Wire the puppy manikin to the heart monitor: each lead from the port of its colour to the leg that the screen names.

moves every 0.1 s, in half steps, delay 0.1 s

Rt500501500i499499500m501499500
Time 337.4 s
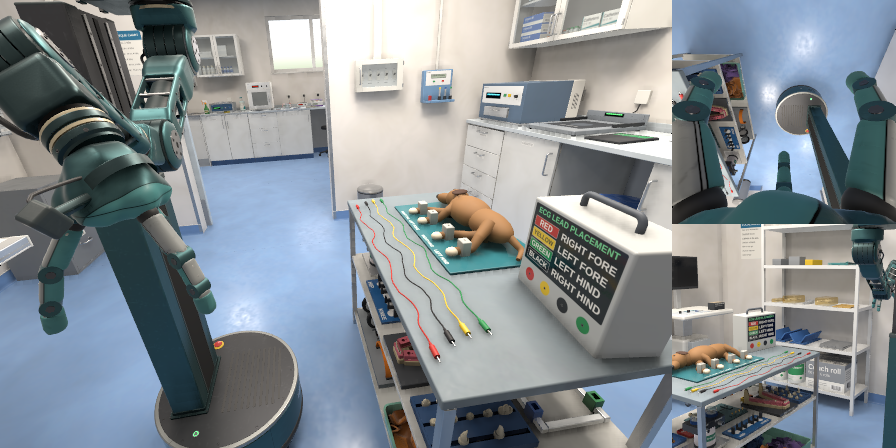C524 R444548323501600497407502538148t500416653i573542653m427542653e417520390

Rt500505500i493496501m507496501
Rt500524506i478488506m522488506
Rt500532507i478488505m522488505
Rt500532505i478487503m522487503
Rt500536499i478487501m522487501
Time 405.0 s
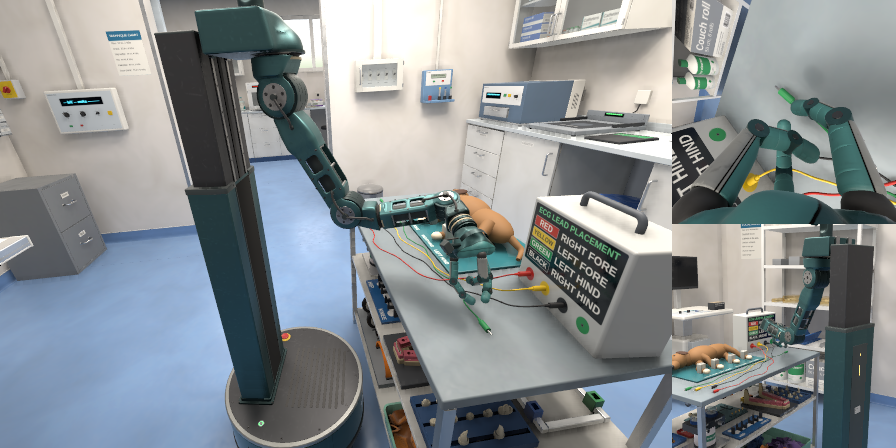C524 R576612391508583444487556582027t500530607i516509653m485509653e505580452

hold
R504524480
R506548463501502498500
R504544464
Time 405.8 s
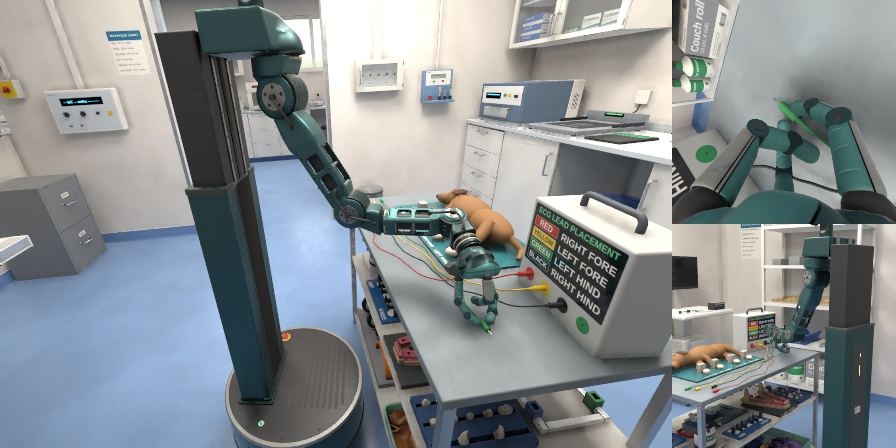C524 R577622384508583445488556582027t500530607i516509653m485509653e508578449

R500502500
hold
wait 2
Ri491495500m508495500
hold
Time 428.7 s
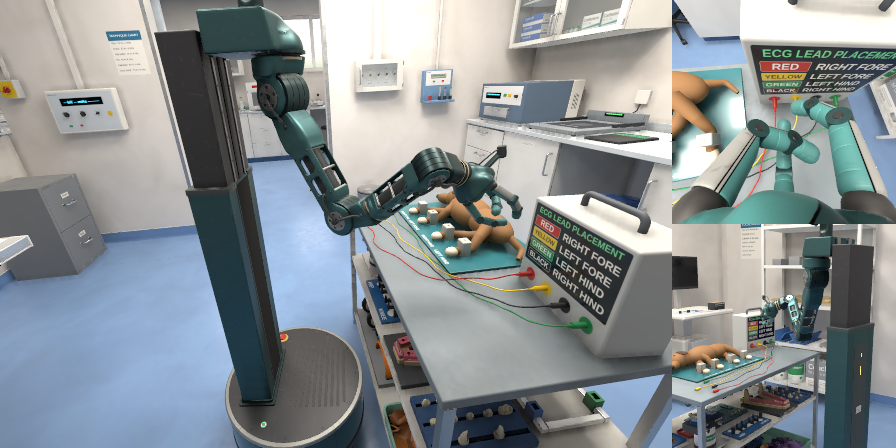C524 R599573422575565491465528410027t500530606i516509652m485509652e504578441

B500500557
B500500564
B499500569
R500500503 B499500573
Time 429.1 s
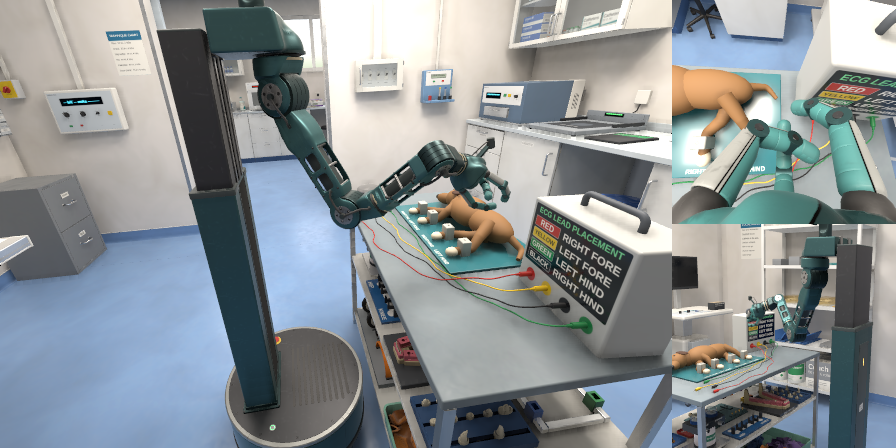C524 R604573450575565505482528406027t500530606i516509652m485509652e507578452

B500500576
B500500578
B500500579
B499500580
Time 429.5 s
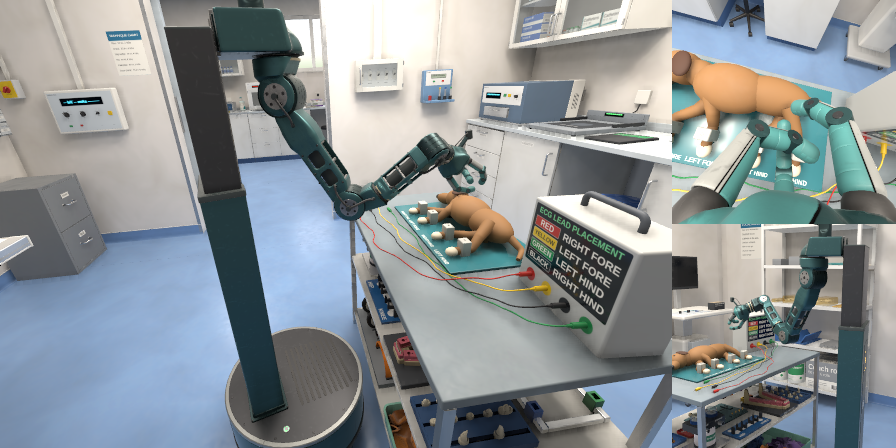C524 R602573488572565522505528404027t500530606i516509652m485509652e507578467

B499500578
B500500576
B500500572
B500500567
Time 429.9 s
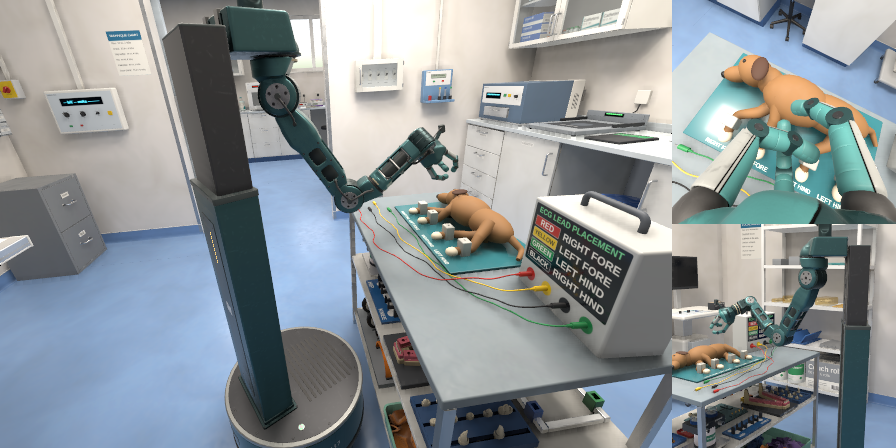C524 R591573524565565539527528408027t500530606i516509652m485509652e504578481

B499500560
R500500497 B500500553
B500500545
B500500538
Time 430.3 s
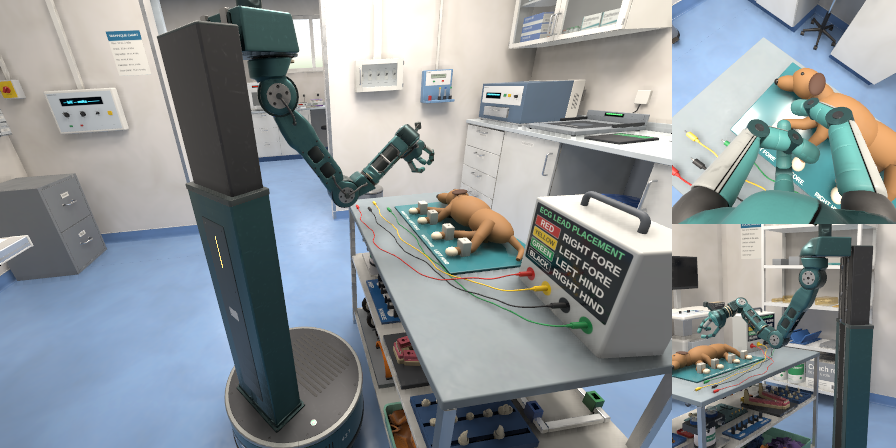C524 R578573548557565550543528414027t500530606i516509652m485509652e500578490

B499500529
R501500498 B500500519
B500500509
R503500497
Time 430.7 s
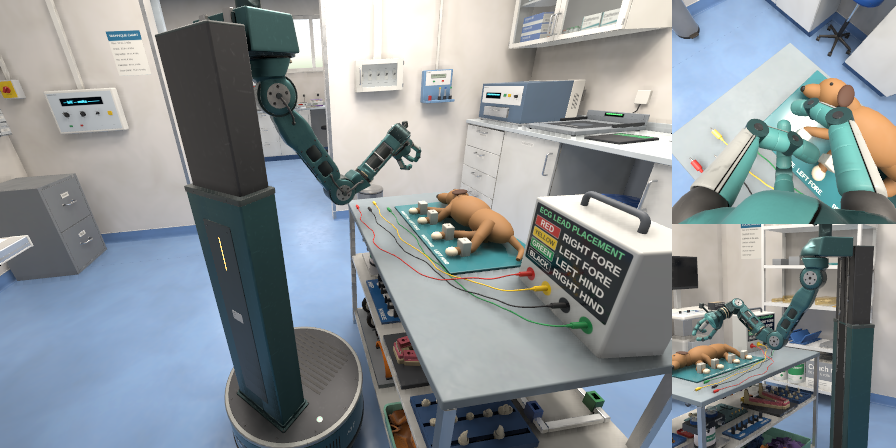C524 R571573558553565554550528418027t500530606i516509652m485509652e498578493

hold
hold
hold
hold
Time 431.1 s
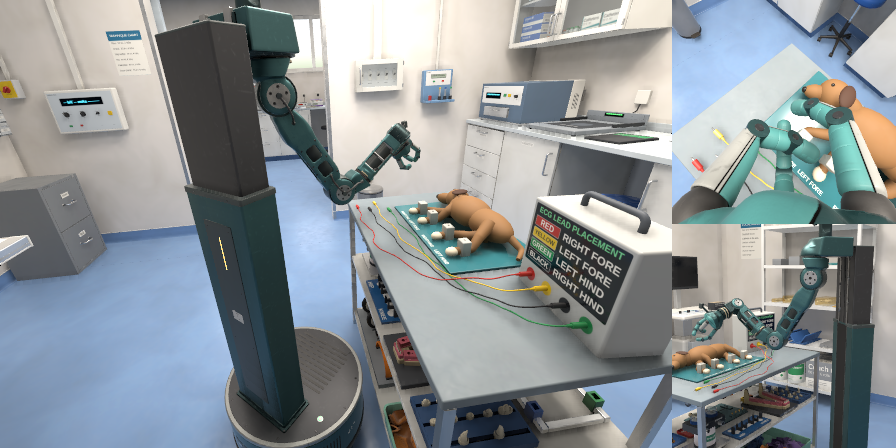C524 R571573558553565554550528418027t500530606i516509652m485509652e499578493

hold
hold
R490510499499500507500
R476520498500500516500
R460536497500498524500
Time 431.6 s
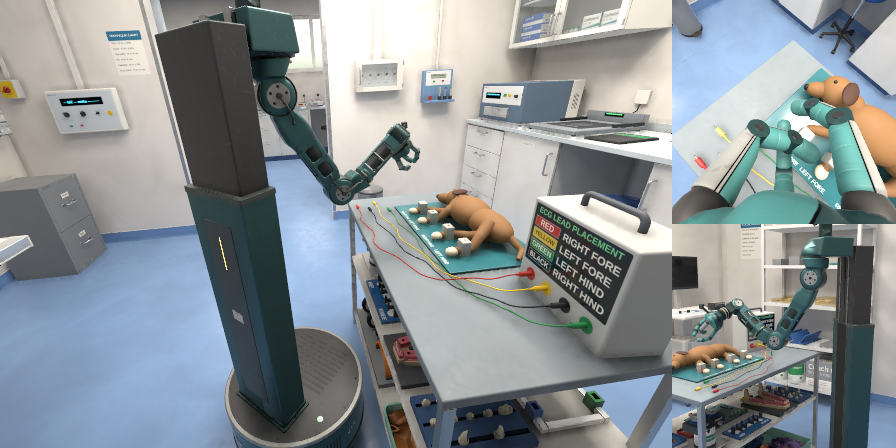C524 R569576558549568554548530418027t500530606i516509652m485509652e498578493

R447550497502498531500
R442556497501498535500
R442558500500498534500
R441560502498498536500
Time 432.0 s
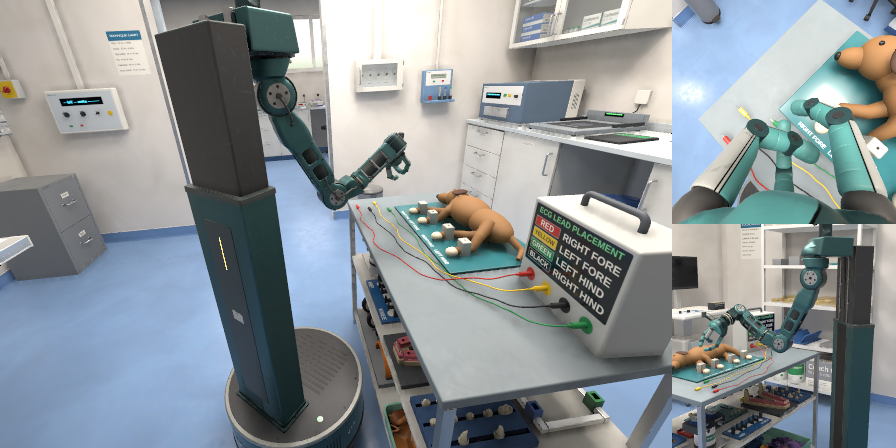C524 R556588558530578555541542419027t500530606i516509652m485509652e492582491

R441562502498500536500
R442560500498500536500
R442558500498500536500
R442558500498500536500
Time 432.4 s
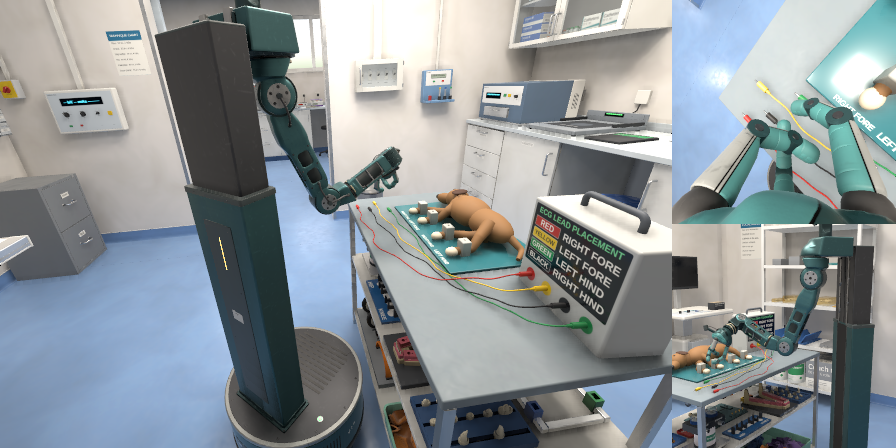C524 R542601558508584554528551418027t500530606i516509652m485509652e485585489

R443558502498500533500
R458546503498500527500
R473532503499500520500
R487516502
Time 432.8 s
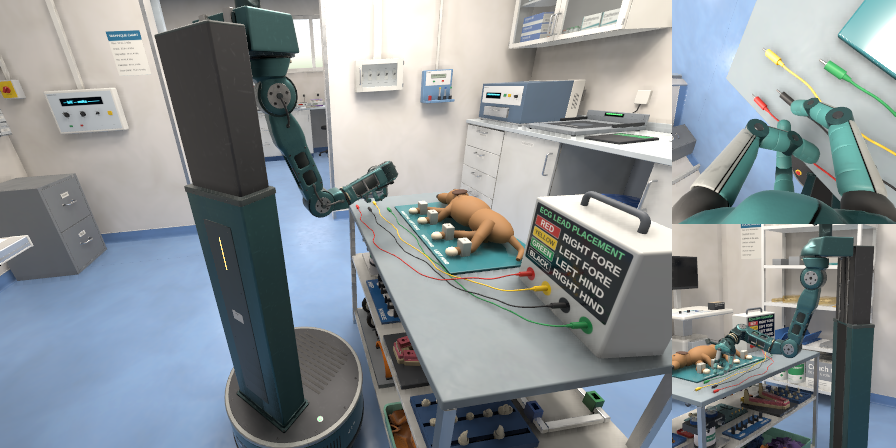C524 R532611558490584553517554418027t500530606i516509652m485509652e481586488

hold
hold
hold
R501524514500502500500
R501548527
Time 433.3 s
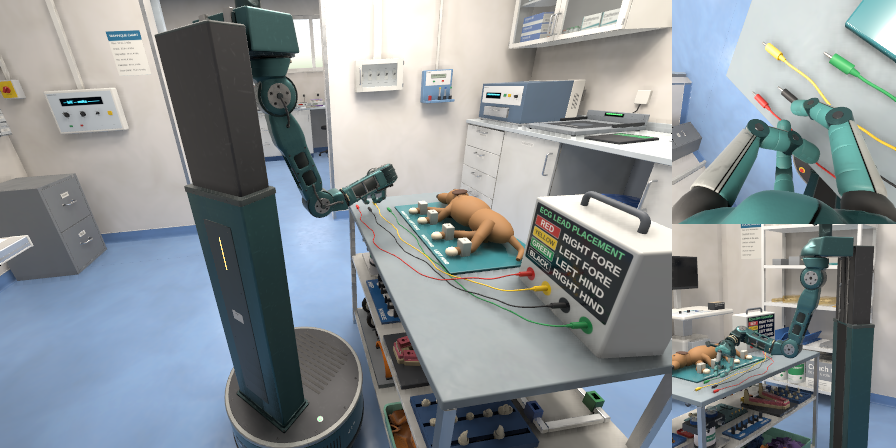C524 R532613559490584554516555418027t500530606i516509652m485509652e481586488

R498546524
R498530517
R499516510
R499508504
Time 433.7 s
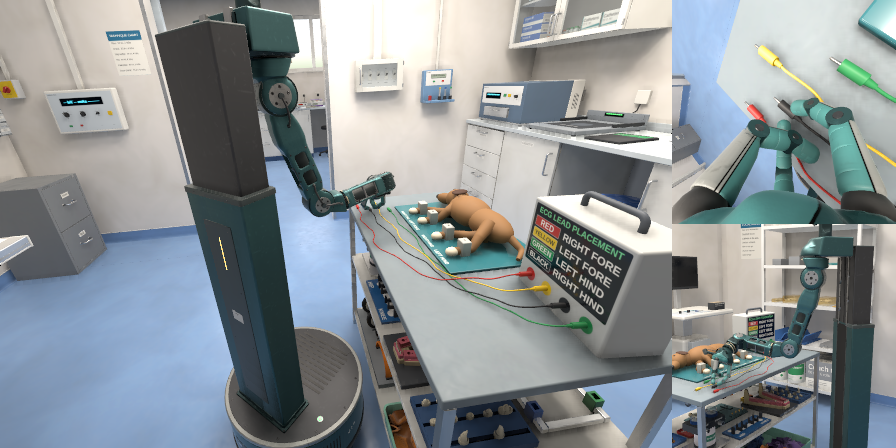C524 R531621564490584553516554418027t500530606i516509652m485509652e481586489

hold
R500502500
hold
R500500500
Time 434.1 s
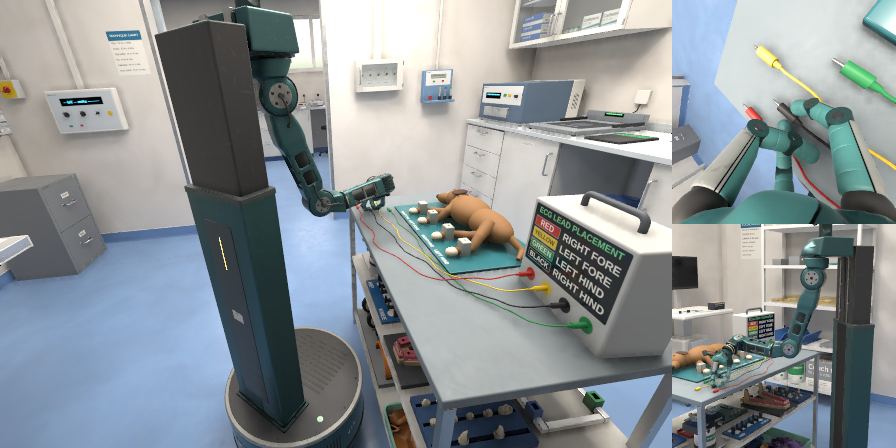C524 R531622564490584554516555418027t500530606i516509652m485509652e481586489

hold
hold
Ri491495500m508495500
hold
hold
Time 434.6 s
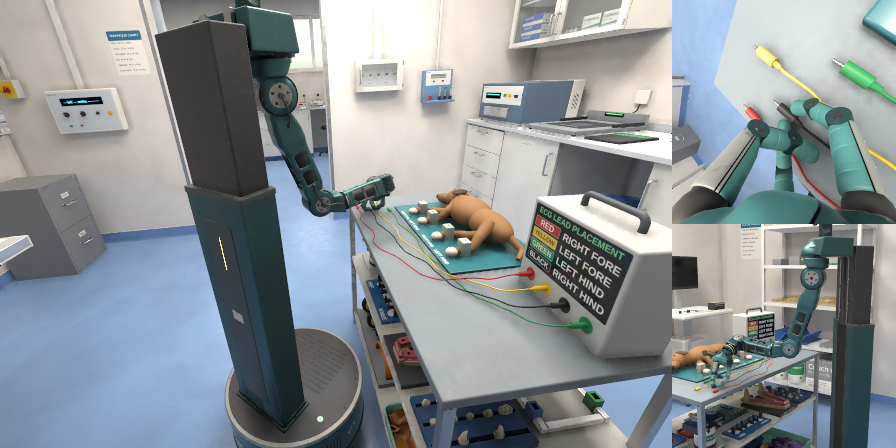C524 R531622564490584554516555418022t500530606i512507653m488507653e481586489

Ri493496499m507496499
Ri490494497m511494497
Ri487493494m514492494
Ri485491492m516491492
